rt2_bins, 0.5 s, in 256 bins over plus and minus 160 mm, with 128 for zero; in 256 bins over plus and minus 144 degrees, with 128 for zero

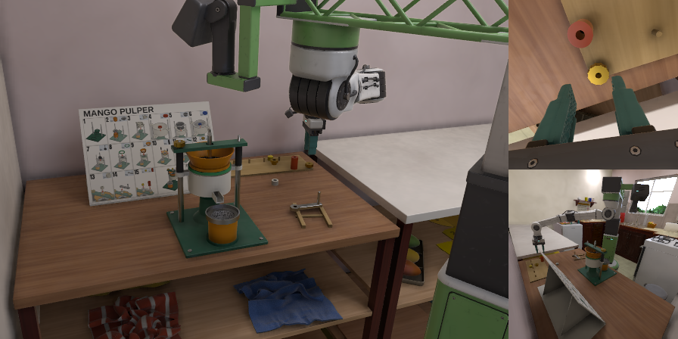R 646 -536 84, 0 1 -100, 73 -69 -1, 41. Base. Camera -175 910 703, 55 -74 -40, -79 -61 4

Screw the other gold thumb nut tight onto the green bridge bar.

0 127 123 109 128 128 129 143 128 128 128
